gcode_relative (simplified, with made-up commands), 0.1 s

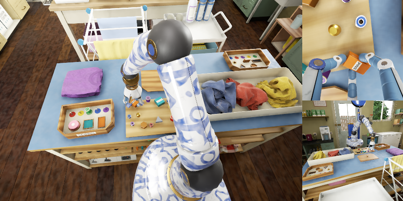R 456 191 33, 0 1 -100, 69 72 1, 32, tips 0 -24 147, 22 11 148, -21 11 148. Base. Camera 9 144 738, 54 -5 -84, -10 -100 0

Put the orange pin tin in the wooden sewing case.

G91 G1 X0.0 Y0.0 Z0.0 A0.0 B0.0 C0.0 S16.2
M100 (thumb) 0.0 1.4 -1.4
